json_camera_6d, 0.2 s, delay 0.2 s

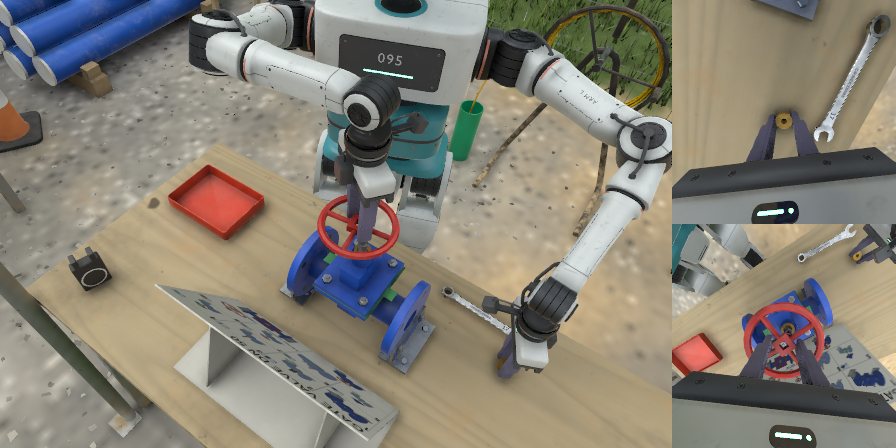R 40 -1 853, -3 63 78, 30 75 -59, 45. L 346 287 996, -3 63 78, 18 -76 62, 29. Base. Camera 962, 3 -63 -78
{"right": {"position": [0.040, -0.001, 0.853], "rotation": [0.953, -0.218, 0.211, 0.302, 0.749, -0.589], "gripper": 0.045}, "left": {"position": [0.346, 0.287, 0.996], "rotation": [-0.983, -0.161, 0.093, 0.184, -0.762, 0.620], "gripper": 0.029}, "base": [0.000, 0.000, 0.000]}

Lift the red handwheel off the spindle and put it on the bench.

{"right": {"position": [-0.044, -0.026, 0.868], "rotation": [0.953, -0.219, 0.208, 0.301, 0.748, -0.591], "gripper": 0.035}, "left": {"position": [0.346, 0.286, 0.996], "rotation": [-0.983, -0.160, 0.094, 0.184, -0.762, 0.621], "gripper": 0.000}, "base": [0.000, 0.000, 0.000]}
